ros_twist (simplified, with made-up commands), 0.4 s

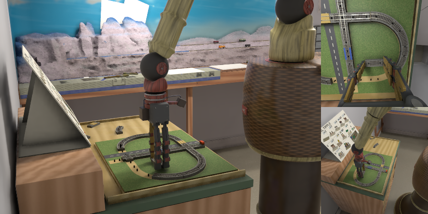R 553 290 47, 0 0 -100, -30 95 0, 58. Base. Camera 595 1295 468, -5 -97 -25, -100 6 -3

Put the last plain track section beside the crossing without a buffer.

twist: {linear: {x: 0.002, y: 0.000, z: -0.012}, angular: {x: 0.02, y: 0.00, z: -0.02}}
gripper: {position: 0.049}
cmd_vel: {linear: {x: 0.000, y: 0.000}, angular: {z: 0.000}}
